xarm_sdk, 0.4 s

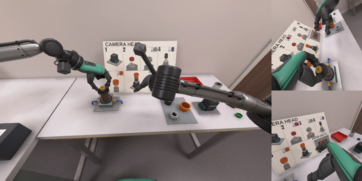R 482 -48 156, 44 46 -77, 71 -70 -1, 84, tips 15 -3 125, 24 96 125, 6 96 125, -10 40 66, -22 39 60. L 503 150 129, 1 0 -100, -49 87 0, 31, tips 14 -24 124, 24 -69 125, 6 -70 125, -10 -40 66, -21 -39 60. Base. Head -2 34. Camera 154 -2 428, 73 -2 -68, -3 -100 0
right.set_servo_cartesian([482.4, -47.9, 156.2, -179.2, -39.6, 45.0])
right.set_gripper_position(743)
right.move_thumb(15.0, -3.0, 124.6)
right.move_index(24.0, 96.0, 125.3)
right.move_middle(6.1, 95.9, 125.3)
right.move_ring(-9.7, 40.3, 66.0)
right.move_little(-21.7, 39.1, 59.5)
left.set_servo_cartesian([503.0, 150.1, 129.2, -179.8, 0.6, -150.7])
left.set_gripper_position(276)
left.move_thumb(14.5, -23.5, 124.3)
left.move_index(24.3, -69.4, 124.9)
left.move_middle(6.1, -70.0, 125.3)
left.move_ring(-9.8, -40.4, 65.9)
left.move_little(-21.4, -38.9, 59.6)
base.move(0.0, 0.0, 0.0)
head.move(-1.5, 34.4)

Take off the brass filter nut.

right.set_servo_cartesian([482.5, -48.0, 156.3, -179.2, -39.6, 45.0])
right.move_thumb(15.2, -2.4, 124.5)
right.move_index(23.9, 95.9, 125.3)
right.move_middle(6.0, 96.1, 125.3)
right.move_ring(-9.7, 40.3, 66.3)
right.move_little(-21.4, 39.1, 58.9)
left.set_servo_cartesian([503.5, 149.1, 128.3, -179.9, 0.0, -197.1])
left.set_gripper_position(274)
left.move_thumb(14.2, -22.9, 123.6)
left.move_middle(6.0, -69.3, 125.2)
left.move_ring(-9.8, -40.6, 65.0)
left.move_little(-21.1, -39.4, 59.3)
base.move(0.1, 0.1, 0.0)
